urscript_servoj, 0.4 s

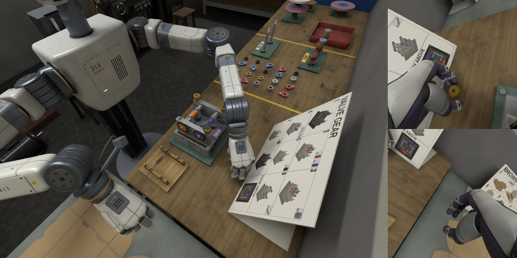R joints 105 65 -98 112 71 -67 49, 563 -284 136, 0 0 -100, 100 5 0, 24, tips 15 27 124, 23 66 126, 7 67 125, -9 40 66, -21 39 59. L joints 88 22 -97 71 87 -45 7, 678 22 23, 0 0 -100, -71 70 0, 35, tips 15 -22 125, 24 -72 125, 6 -71 125, -10 -40 66, -22 -39 59. Torso joints 625. Camera 766 -271 657, -40 44 -80, 80 60 -6
servoj([1.8261, 1.1318, -1.7065, 1.9561, 1.2362, -1.1703, 0.8548]) # right
rq_move(190) # right
set_thumb([0.015, 0.027, 0.124]) # right
set_index([0.023, 0.066, 0.126]) # right
set_middle([0.007, 0.067, 0.125]) # right
set_ring([-0.009, 0.040, 0.066]) # right
set_little([-0.021, 0.039, 0.059]) # right
servoj([1.5411, 0.3831, -1.6987, 1.2471, 1.5120, -0.7872, 0.1210]) # left
rq_move(163) # left
set_thumb([0.015, -0.022, 0.125]) # left
set_index([0.024, -0.072, 0.125]) # left
set_middle([0.006, -0.071, 0.125]) # left
set_ring([-0.010, -0.040, 0.066]) # left
set_little([-0.022, -0.039, 0.059]) # left
set_torso([0.625])

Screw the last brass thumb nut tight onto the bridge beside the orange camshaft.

servoj([1.8261, 1.1323, -1.7065, 1.9570, 1.2362, -1.1704, 0.8550]) # right
set_thumb([0.015, 0.028, 0.124]) # right
servoj([1.5415, 0.3836, -1.6990, 1.2488, 1.5114, -0.7872, 0.1225]) # left
rq_move(196) # left
set_thumb([0.015, -0.030, 0.125]) # left
set_index([0.024, -0.065, 0.125]) # left
set_middle([0.006, -0.066, 0.125]) # left
set_ring([-0.010, -0.040, 0.065]) # left
